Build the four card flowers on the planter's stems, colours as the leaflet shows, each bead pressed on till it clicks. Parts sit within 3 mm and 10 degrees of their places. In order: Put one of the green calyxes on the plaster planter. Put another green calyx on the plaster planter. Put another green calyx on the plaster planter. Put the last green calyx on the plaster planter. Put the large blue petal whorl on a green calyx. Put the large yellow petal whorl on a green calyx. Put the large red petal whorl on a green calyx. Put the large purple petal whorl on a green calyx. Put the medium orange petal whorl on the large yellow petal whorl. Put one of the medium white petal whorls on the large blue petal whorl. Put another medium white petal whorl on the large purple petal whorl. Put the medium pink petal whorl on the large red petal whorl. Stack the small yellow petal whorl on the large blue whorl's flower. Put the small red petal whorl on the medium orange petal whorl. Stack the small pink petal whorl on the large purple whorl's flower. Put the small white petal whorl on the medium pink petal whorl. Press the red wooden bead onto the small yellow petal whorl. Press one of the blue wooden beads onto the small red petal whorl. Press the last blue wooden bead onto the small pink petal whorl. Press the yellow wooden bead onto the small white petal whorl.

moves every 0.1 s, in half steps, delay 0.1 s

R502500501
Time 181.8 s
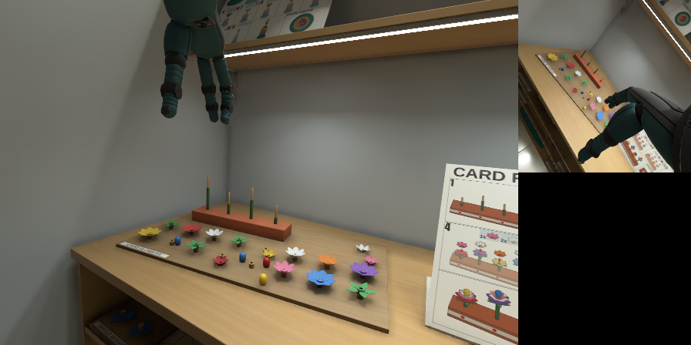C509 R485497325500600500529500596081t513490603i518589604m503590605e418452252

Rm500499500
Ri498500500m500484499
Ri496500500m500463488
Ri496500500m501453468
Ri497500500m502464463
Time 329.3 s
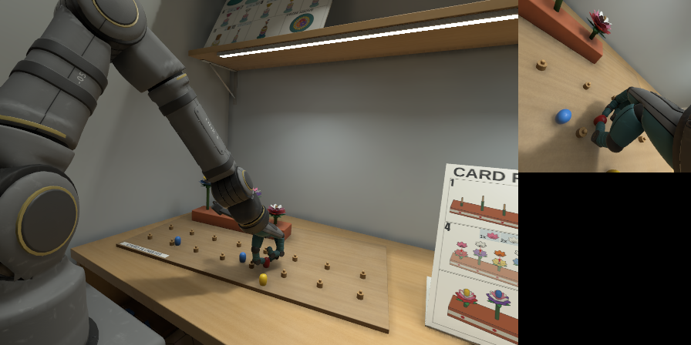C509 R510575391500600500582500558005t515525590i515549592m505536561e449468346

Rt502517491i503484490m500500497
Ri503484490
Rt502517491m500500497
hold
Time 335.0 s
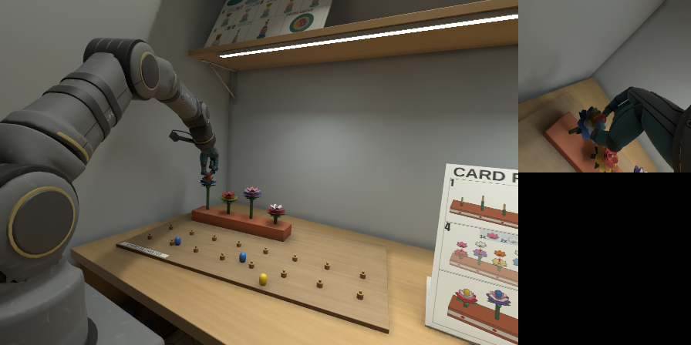C509 R464541463500600499534501594005t517526590i515549592m505538553e448481362

R500492500
R500492500
hold
hold
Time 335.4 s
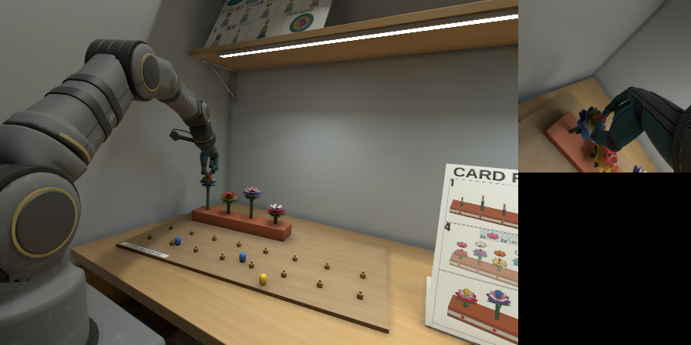C509 R463540463500600498534502594004t516526592i515549593m505538553e448481361

Rt501519489i504482487
Rt500507497i501493497
Rt500499500i500501500
R501494498t500499500i500502500
Rt501498500i500503500
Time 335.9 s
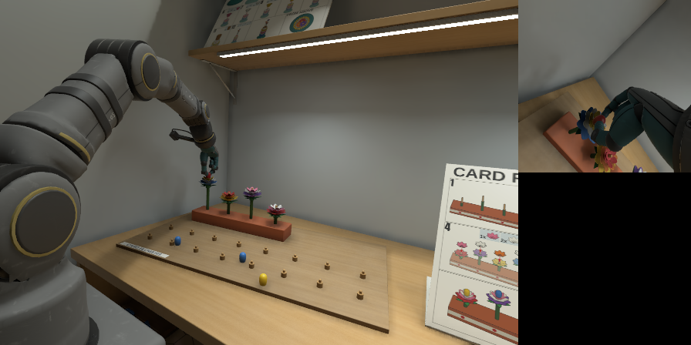C509 R463540463500600498534502594005t516526592i515549593m505538553e448481361

Rt500497500i499503500
Rt499495499i499506499m500500502
Rt498493499i499509499m500500505
Rt498496500m500498506
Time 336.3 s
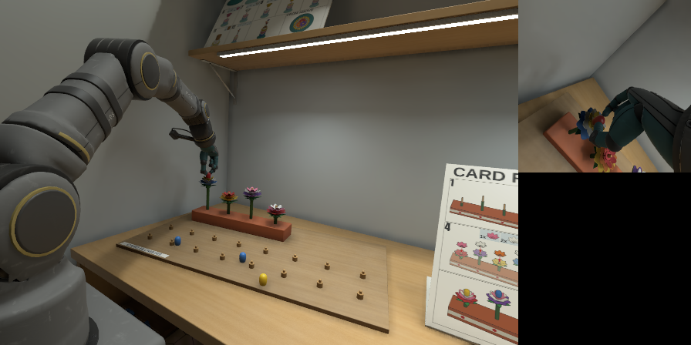C509 R463540463500600498534502594010t516523592i515553593m505537553e448481361

Rt499498499m500499506
Rm500500505
hold
Rt499500500
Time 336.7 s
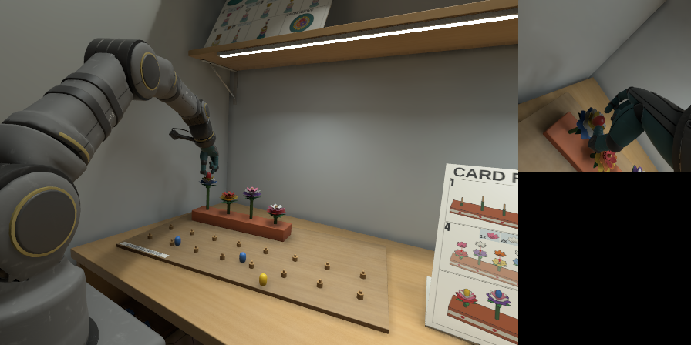C509 R463540463500600498534502594017t515519590i514560592m505536560e448481361

Ri500500499
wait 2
R502480501
R500464494
R494454466502496501500
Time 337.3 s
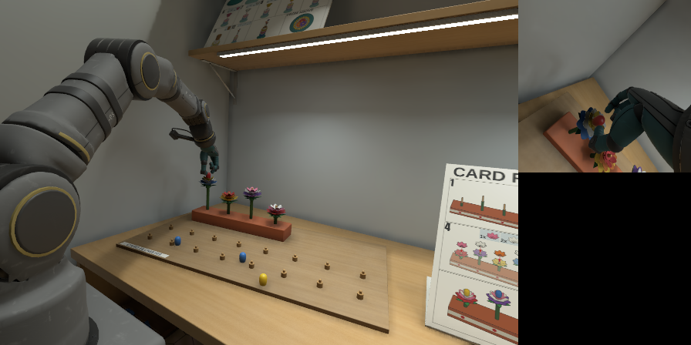C509 R463539463500600498534502594017t514519590i514560591m505537562e448481361

R489466433502492501500
R483502406502490501500
R479542392500488500500
R478574391500488500500
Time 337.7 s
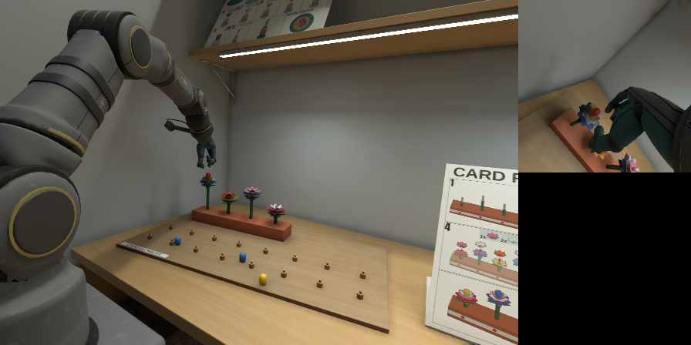C509 R462534454500600499531501595017t514519590i514560591m505537562e448472352

R479586392500488500500
R480592396500488500500
R480594396498488499500
R479596398498488499500
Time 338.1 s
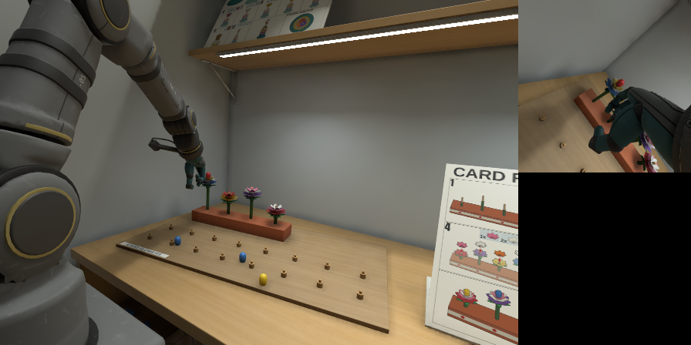C509 R458547436500600500524500597017t514519590i514560591m505537562e446465340

R480594403500488500500
R483578418499490502500
R489558437499492502500
R495532465
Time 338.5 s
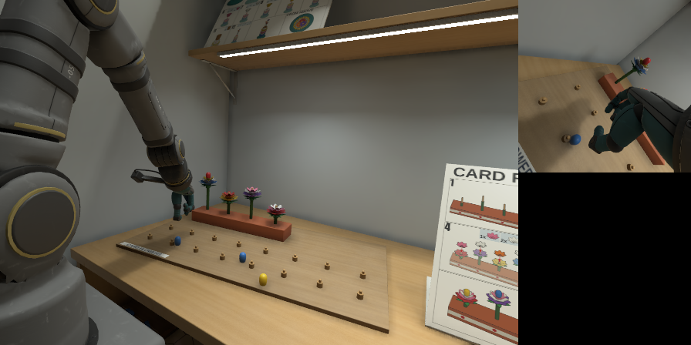C509 R454563419500600500517500599017t514519590i514560591m505537562e445463336

hold
hold
hold
hold
hold
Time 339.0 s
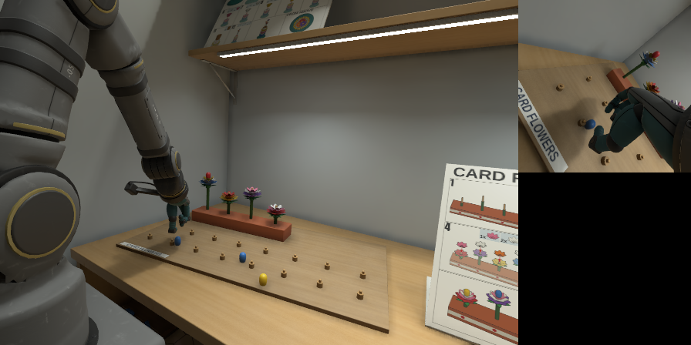C509 R453568414500600500515500599017t514519590i514560591m505537562e445463335

R500500500
hold
hold
R502500501
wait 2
R502516501500502500500
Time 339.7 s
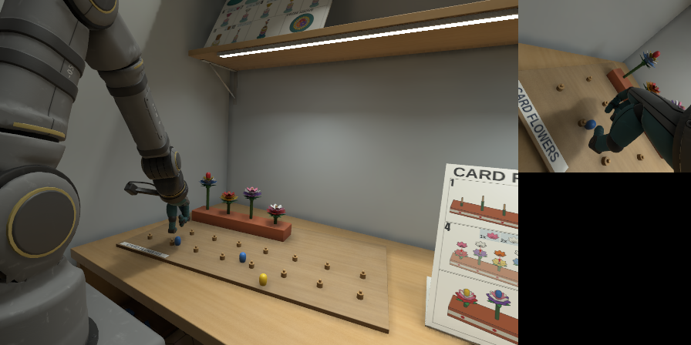C509 R453568414500600500515500599017t514519590i514560591m505537562e445463336

R500532500
R499542502500502500500
R502538501
R502526501
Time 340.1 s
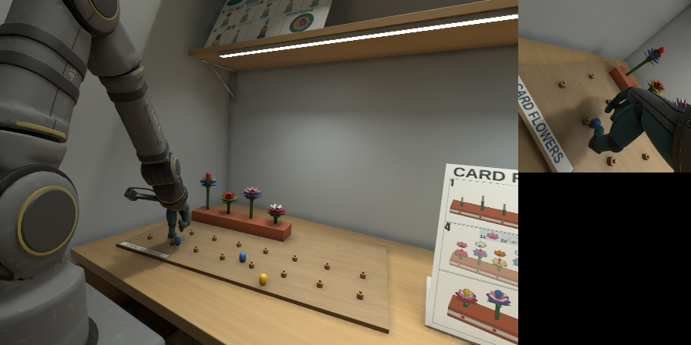C509 R453572415500600500516500599017t514519590i514560591m505537562e444465339

hold
hold
Rt500503500i500498500
Rt501505500i501495500
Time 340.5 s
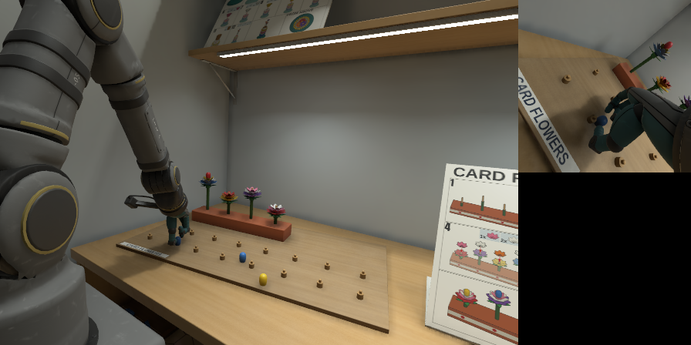C509 R453575415500600500516500599017t514519590i514560591m505537562e443466342

hold
Ri501495500
Ri500496500
Rt500501500i500496500
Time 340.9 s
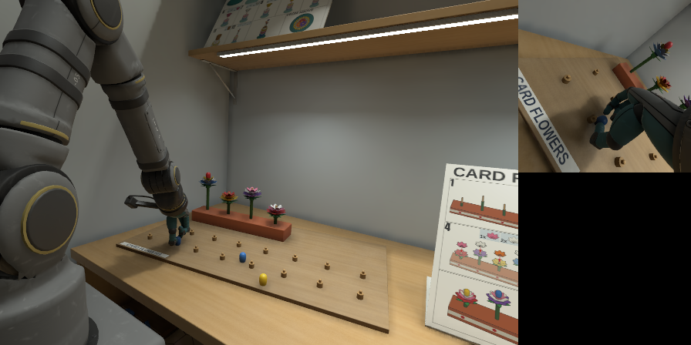C509 R453575415500600500516500599010t515524590i515554591m505537562e443466342

Rt500502500i500496500
Rt500503500i501496500
Rt500503500i501495500
Rt500501499i500498499
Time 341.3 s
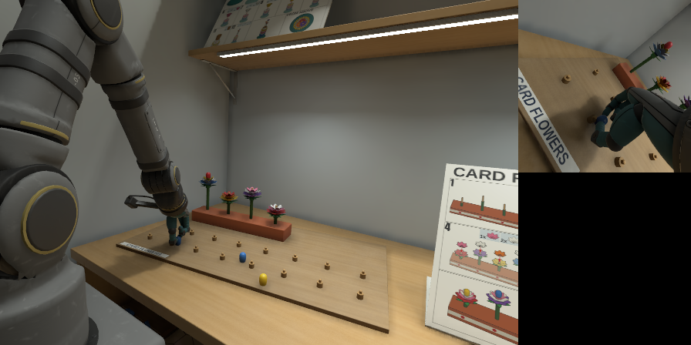C509 R453575415500600500516500599006t515525591i515550592m505537562e443466342

Rt501507496i501494496m500500498
Rt501512493i502489493m500500497
Rt502514493i503488493
Rt501511495i502490495m500500497
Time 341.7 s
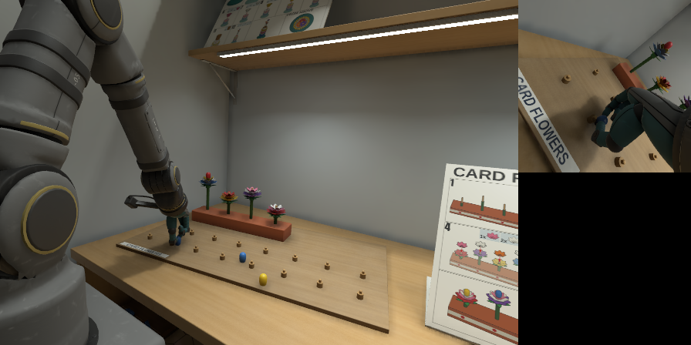C509 R453575415500600500516500599005t515526590i515550591m505537560e443466342

Rt501508497i501493497
Rm500500497
hold
Rm500500497
R503496499
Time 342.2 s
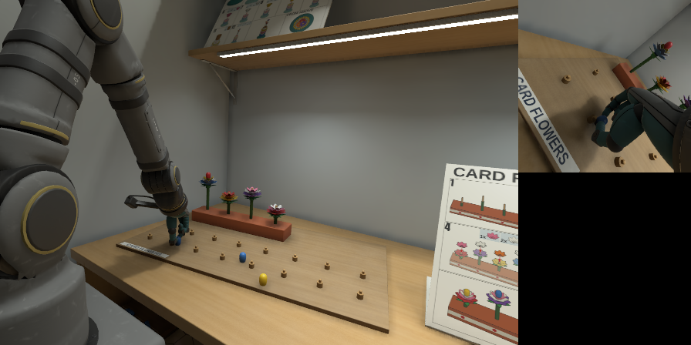C509 R453575415500600500516500599005t515526590i515550592m506537556e443466342

R503484499
R503466503500502500500m500501498
R513436517500504500500
R524414535500508500500
